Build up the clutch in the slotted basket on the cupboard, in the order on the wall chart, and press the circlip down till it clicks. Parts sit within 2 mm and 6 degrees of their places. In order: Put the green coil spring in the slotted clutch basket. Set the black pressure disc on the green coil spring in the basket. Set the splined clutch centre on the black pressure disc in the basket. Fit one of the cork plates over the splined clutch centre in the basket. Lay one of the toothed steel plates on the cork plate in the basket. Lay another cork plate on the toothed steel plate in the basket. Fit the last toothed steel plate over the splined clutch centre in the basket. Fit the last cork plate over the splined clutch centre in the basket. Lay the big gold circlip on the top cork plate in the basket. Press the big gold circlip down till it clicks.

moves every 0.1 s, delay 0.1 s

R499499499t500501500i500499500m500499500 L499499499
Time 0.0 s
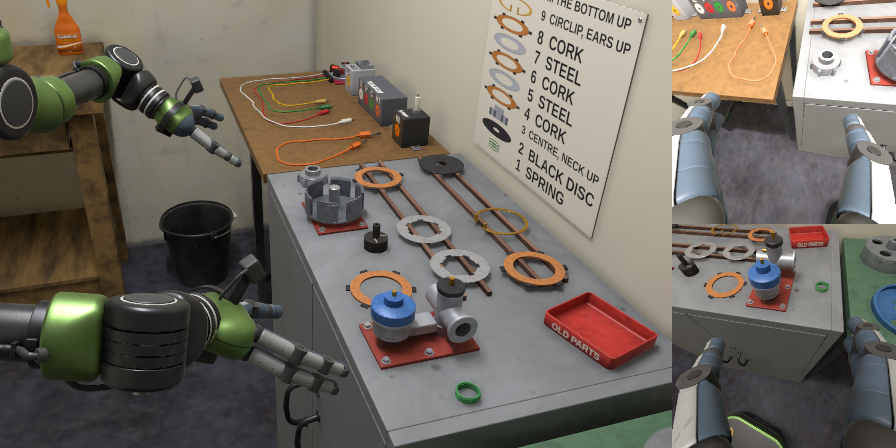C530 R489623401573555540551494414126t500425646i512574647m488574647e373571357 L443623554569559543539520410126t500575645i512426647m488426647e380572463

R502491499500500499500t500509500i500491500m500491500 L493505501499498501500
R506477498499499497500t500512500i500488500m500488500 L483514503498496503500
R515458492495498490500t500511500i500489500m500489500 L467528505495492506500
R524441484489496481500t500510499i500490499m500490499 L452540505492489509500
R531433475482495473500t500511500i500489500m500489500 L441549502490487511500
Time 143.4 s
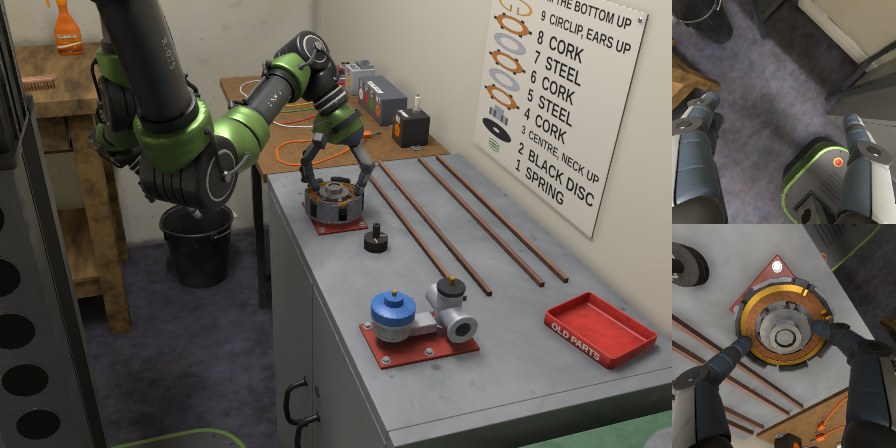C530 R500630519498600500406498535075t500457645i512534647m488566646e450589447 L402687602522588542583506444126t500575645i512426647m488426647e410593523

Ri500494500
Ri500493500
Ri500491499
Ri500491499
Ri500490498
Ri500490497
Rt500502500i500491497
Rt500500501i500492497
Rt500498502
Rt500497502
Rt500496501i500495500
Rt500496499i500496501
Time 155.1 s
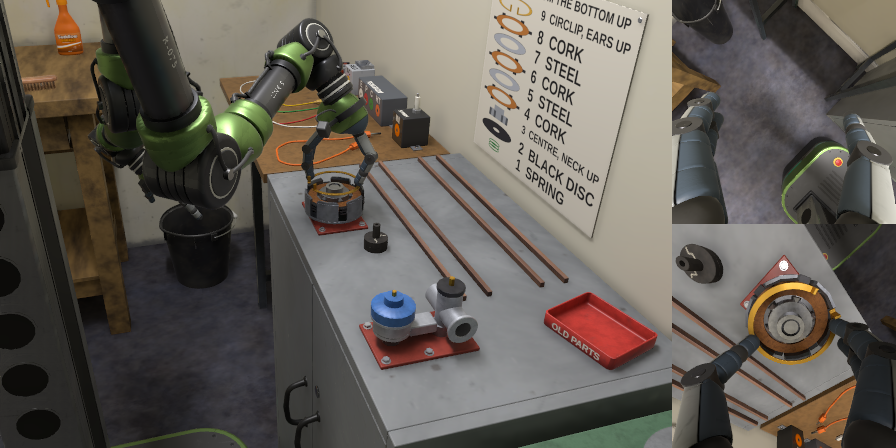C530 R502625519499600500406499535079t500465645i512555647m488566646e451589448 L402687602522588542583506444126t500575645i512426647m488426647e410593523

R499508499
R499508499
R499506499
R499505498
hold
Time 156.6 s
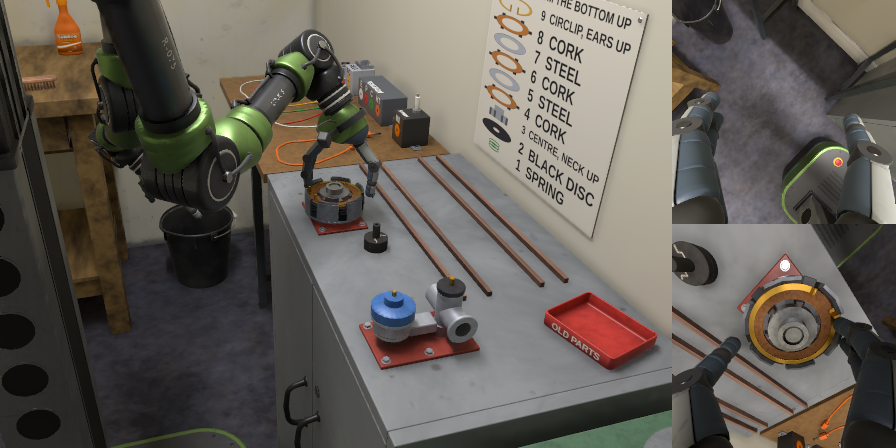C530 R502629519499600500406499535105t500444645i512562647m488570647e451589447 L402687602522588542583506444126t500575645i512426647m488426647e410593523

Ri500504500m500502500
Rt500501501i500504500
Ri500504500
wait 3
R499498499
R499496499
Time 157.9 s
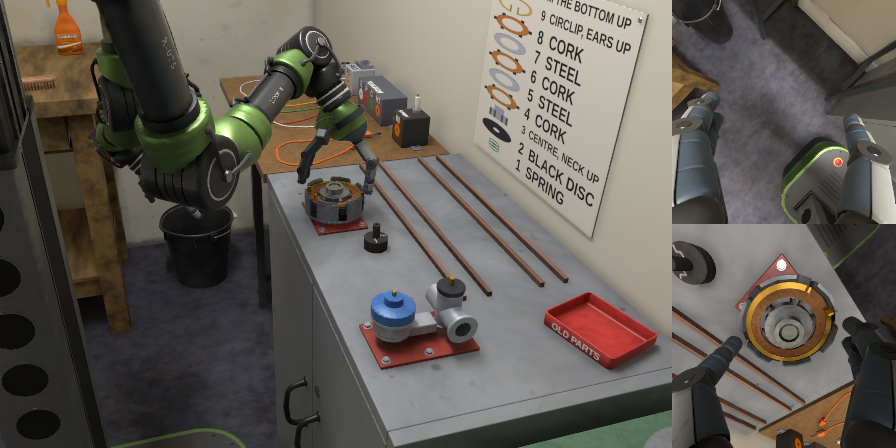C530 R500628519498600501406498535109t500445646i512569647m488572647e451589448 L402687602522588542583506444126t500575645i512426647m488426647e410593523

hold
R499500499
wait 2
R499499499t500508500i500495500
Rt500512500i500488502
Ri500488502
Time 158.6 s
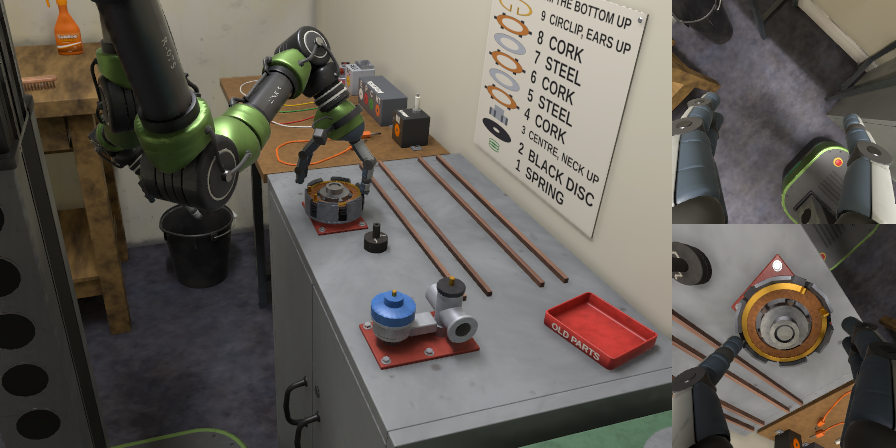C530 R500628520498600501406498535101t500450646i512564647m488572647e451589448 L402687602522588542583506444126t500575645i512426647m488426647e410593523

Ri500488502
Ri500491500
Ri500493500
Ri500494499
Ri500494499
Ri500494499
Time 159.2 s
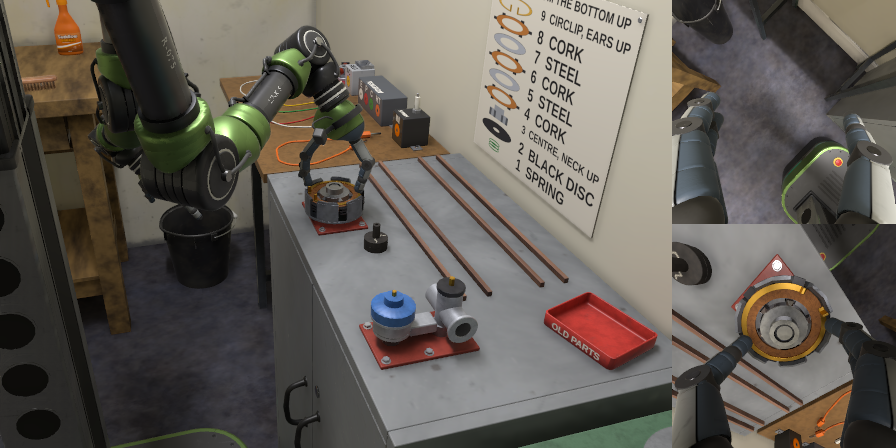C530 R500628520498600501406498535086t500456646i512546648m488572647e451589448 L402687602522588542583506444126t500575645i512426647m488426647e410593523

Ri500496499
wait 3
R499502498
R499504498
R499505498
R499504498
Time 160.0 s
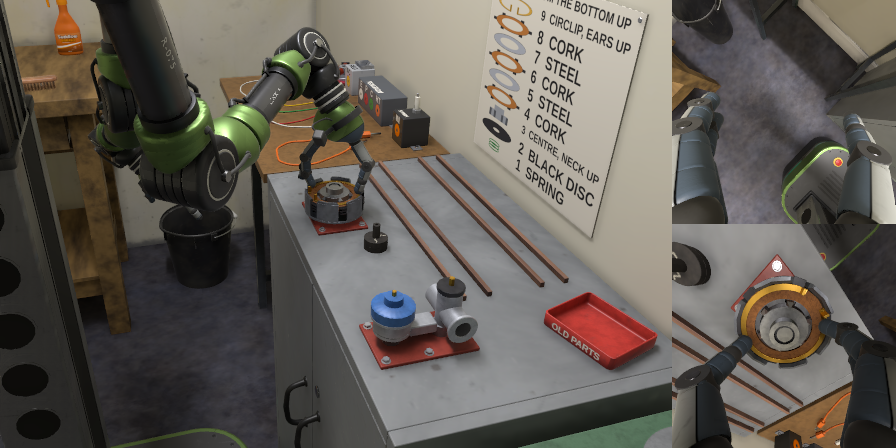C530 R500629519498600501406498535085t500456646i512545647m488572647e451589447 L402687602522588542583506444126t500575645i512426647m488426647e410593523

R499503499
R499503499
Rt500500499i500499499
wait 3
R500503498t500501501i500499502
hold
R499504498
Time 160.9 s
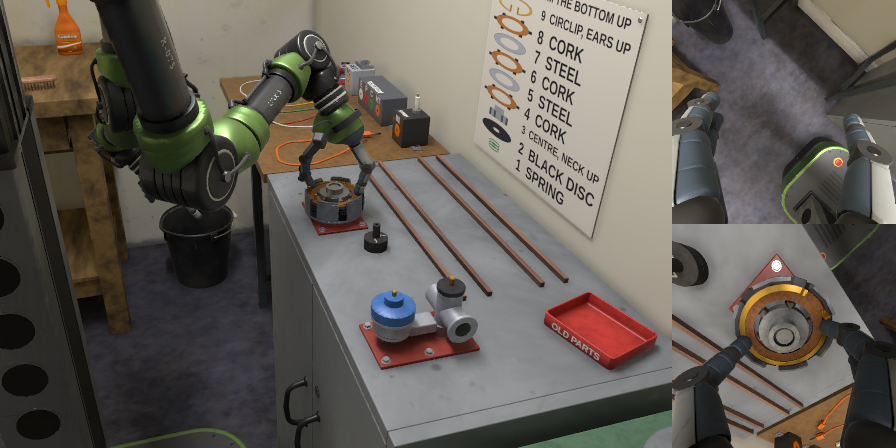C530 R500630520498600501406498535085t500456646i512545647m488572647e451589447 L402687602522588542583506444126t500575645i512426647m488426647e410593523

R499505498t500500501i500499501
R499506498500500500500
Ri500499500
hold
Ri500498500
Rt500500499
hold
R499506498
R499506498
R499507497
R499508497
hold
Rt500501502i500500502
hold
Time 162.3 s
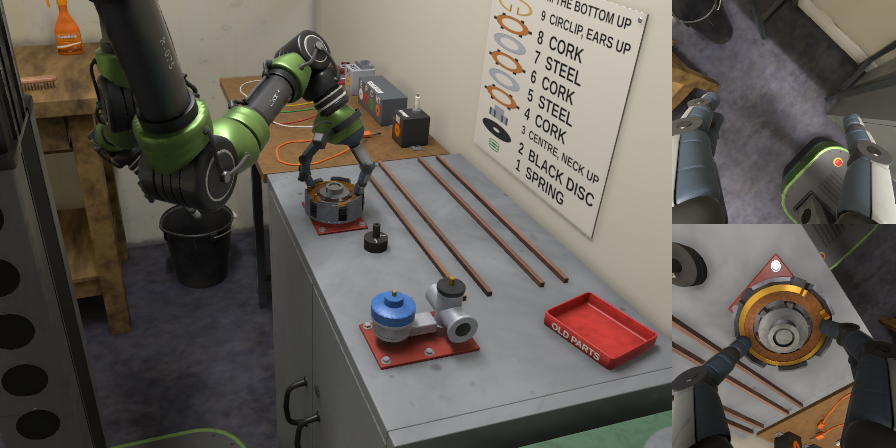C530 R499630520497600501406497535085t500456645i512544646m488572647e451589447 L402687602522588542583506444126t500575645i512426647m488426647e410593523

Rt500502503i500499503
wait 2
Rt500501500
R499511498
R499512497
hold
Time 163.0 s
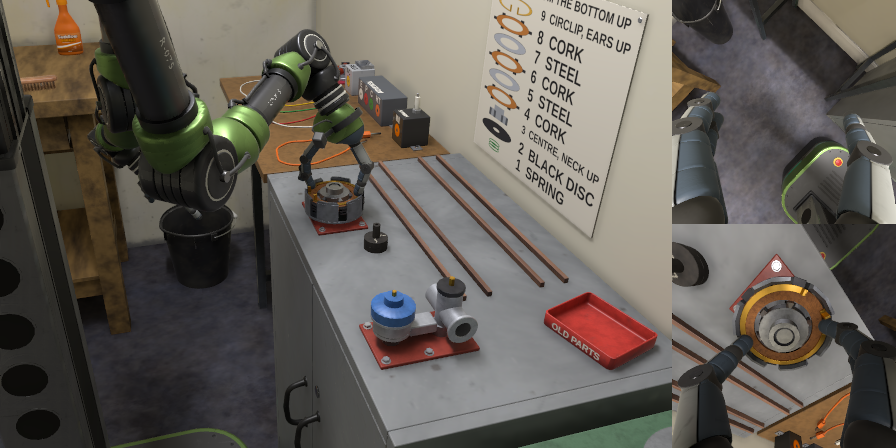C530 R500630519498600501406497535085t500457646i512545647m488572647e451589447 L401686602522588542583506444126t500575645i512426647m488426647e410593523

hold
R499513497
hold
R498514497
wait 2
Ri500500499
hold
R499513497i500500499
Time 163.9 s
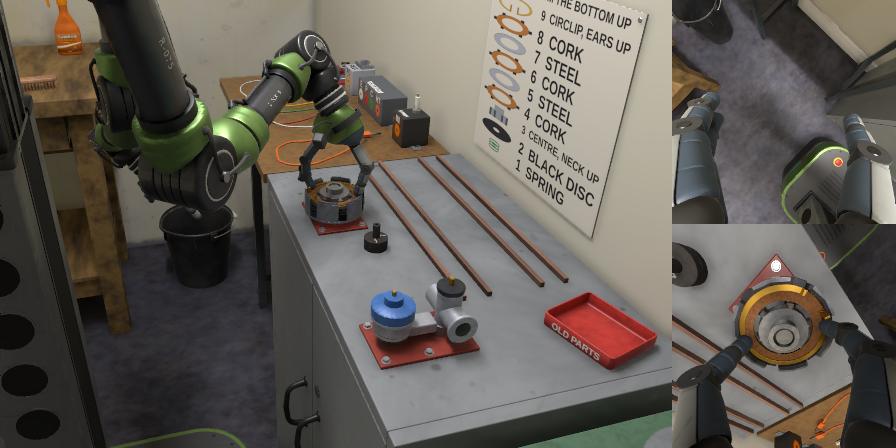C530 R500630519498600501407497535085t500457646i512545646m488572647e451589447 L401687602522588542583506444126t500575645i512426647m488426647e410593523

hold
Ri500498501
R499507497i500497503
R499501498
R500495498
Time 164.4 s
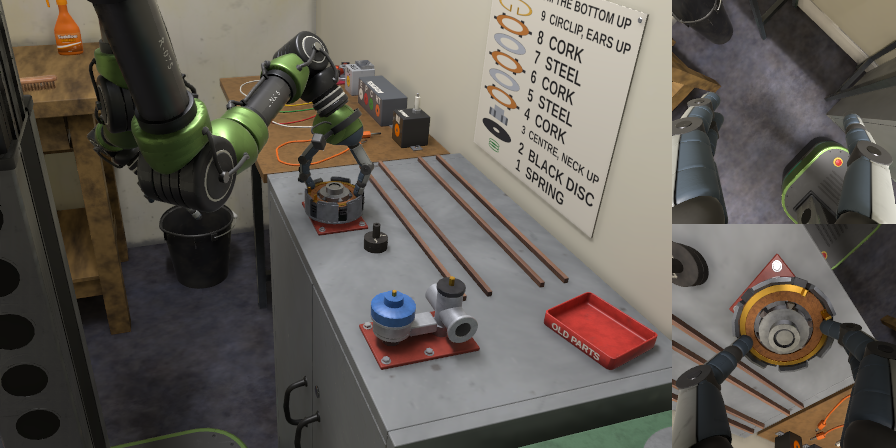C530 R500630519499600501406498535085t500457646i512545646m488572647e450589447 L401687602522588542583506444126t500575645i512426647m488426647e410593523

R500491499t500501500i500499501
R500491499i500500499
Rt500500499
hold
hold
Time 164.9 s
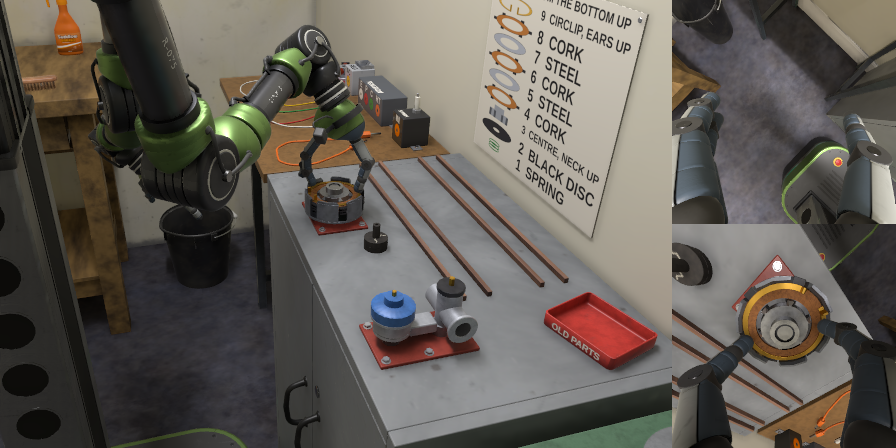C530 R500628519498600501406498535083t500457646i512544647m488572647e451589448 L402686602522588542583506444126t500575645i512426647m488426647e410593523

hold
hold
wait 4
R499494499t500483500i500514500m500486500
R499487498t500478500i500520500m500495500
R498478497t500473500i500527500m500504499
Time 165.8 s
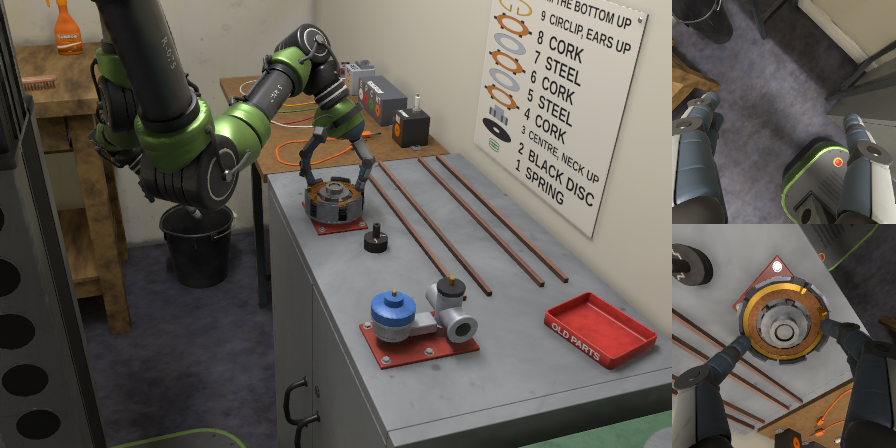C530 R500626519498600501406498535096t500445646i512554647m488563648e451589448 L402687602522588542583506444126t500575645i512426647m488426647e410593523

R497471495501500499500t500483500
R495465493506501496500t500490500i500512500
R493463490510500493500t500494499i500504500
R491467487514500490500i500501500
R490472486516500489500
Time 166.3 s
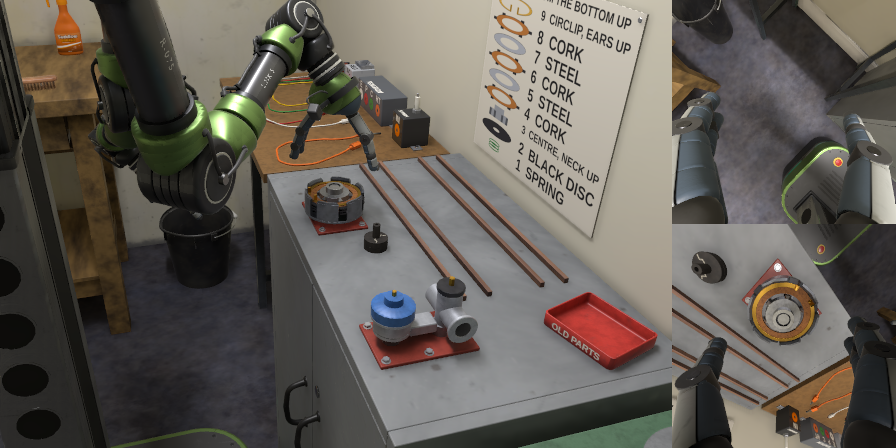C530 R498611516506599513406501535126t500425645i512574647m488574646e449590444 L402687602522588542583506444126t500575645i512426647m488426647e410593523

R490477485516500489500
R491479485517500489500
R490480484516500489500
R488481482517500489500
R486480479516500490500
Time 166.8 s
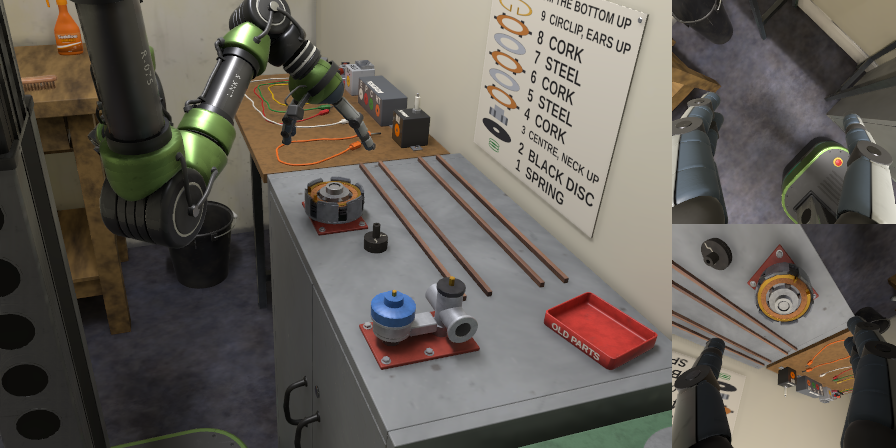C530 R494602511520592535407506536126t500425645i512574647m488574646e441593426 L402687602522588542583506444126t500575645i512426647m488426647e410593523

R484480476515500490500
R484482476511500493500
R486486479507500495500
R491492486
hold
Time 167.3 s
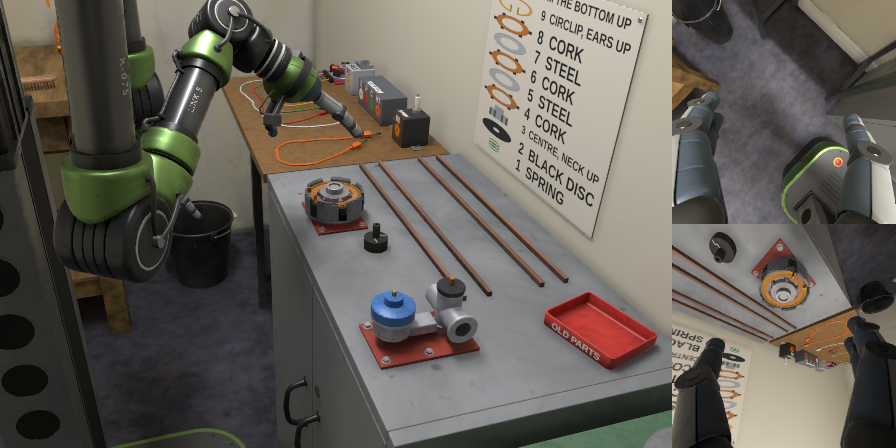C530 R489595502528582549408509537126t500425645i512574647m488574646e436592409 L402686602522588542583506444126t500575645i512426647m488426647e410593523

R499499498
hold
hold
hold
hold
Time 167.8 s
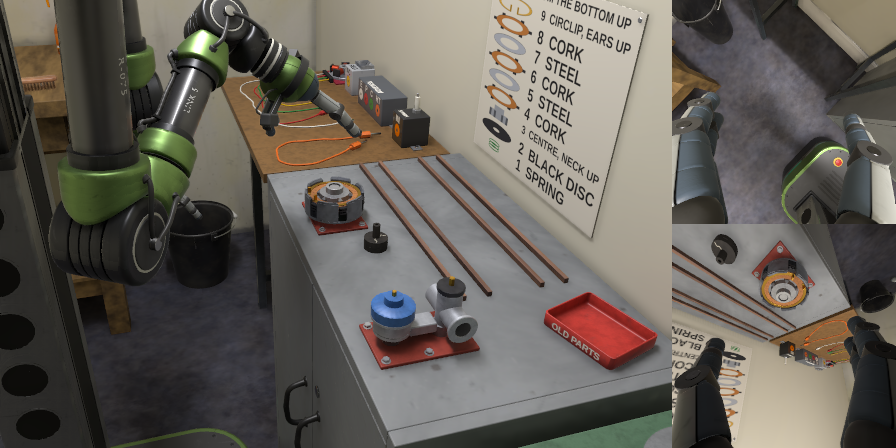C530 R489595502528583549408509537126t500425645i512574647m488574646e436592409 L402687602522588542583506444126t500575645i512426647m488426647e410593523

hold
hold
hold
hold
hold
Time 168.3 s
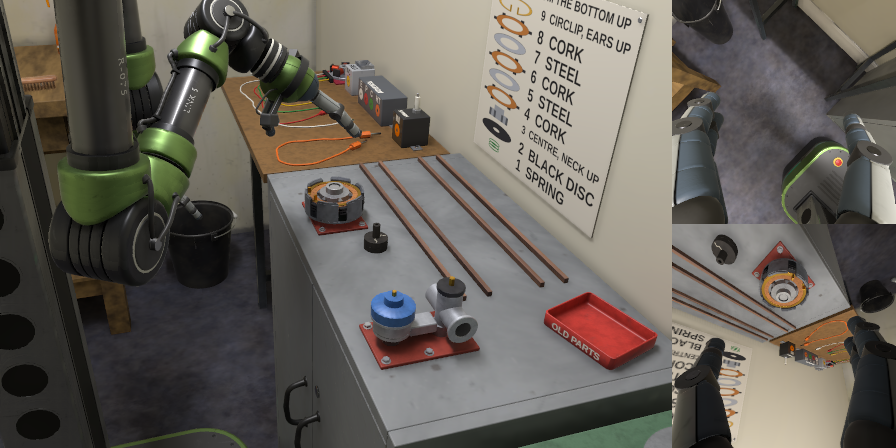C530 R489595502528583549408509537126t500425645i512574647m488574646e436592409 L402687602522588542583506444126t500575645i512426647m488426647e410593523

done
